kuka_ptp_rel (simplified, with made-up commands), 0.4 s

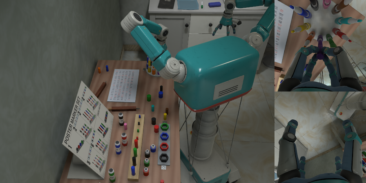R joints 137 91 -121 129 116 -77 -19, 341 -320 225, 0 0 -100, 31 95 0, 126, tips 0 -73 123, 72 0 123, 0 72 123, -72 0 123. L joints 128 52 -117 121 -67 55 30, 382 151 145, 4 1 -100, 68 -73 2, 13, tips 0 13 123, 13 0 123, 0 -13 123, -13 0 122. Torso joints 350. Base. Camera -950 879 1259, 68 -28 -68, -41 -91 -4

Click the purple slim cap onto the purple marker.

R: PTP_REL {A1 0.13, A2 0.04, A3 0.07, A4 0.02, A5 0.09, A6 -0.13, A7 0.04}
L: PTP_REL {A1 2.71, A2 2.60, A3 0.61, A4 -1.11, A5 4.04, A6 3.19, A7 -4.07}
L: GRIP(29.9)
L: SET_thumb({thumb_x 0.0, thumb_y 9.6, thumb_z 1.0})
L: SET_index({index_x 10.7, index_y 0.0, index_z 0.7})
L: SET_middle({middle_x 0.0, middle_y -11.2, middle_z 0.7})
L: SET_ring({ring_x -10.4, ring_y 0.0, ring_z 1.3})
